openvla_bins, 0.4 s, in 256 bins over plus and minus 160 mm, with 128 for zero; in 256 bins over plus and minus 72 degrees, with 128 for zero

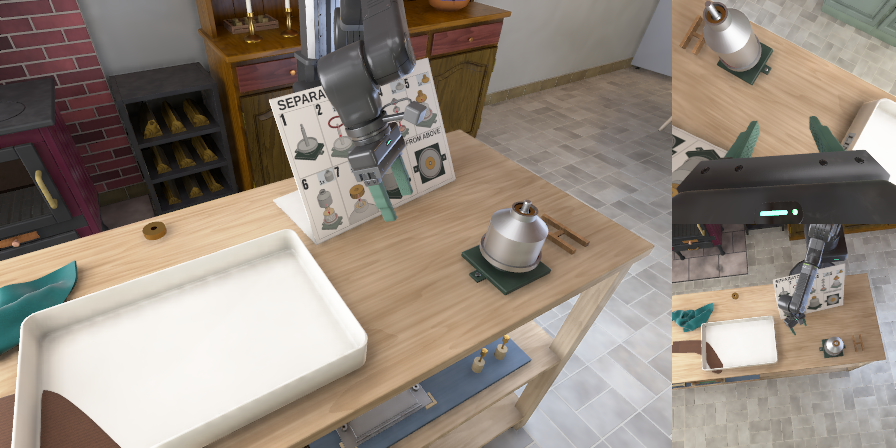R 106 -40 694, 40 81 42, -45 58 -68, 72. Base. Camera 574, 0 -77 -64

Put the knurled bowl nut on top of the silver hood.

56 143 129 133 114 131 167 128 128 128
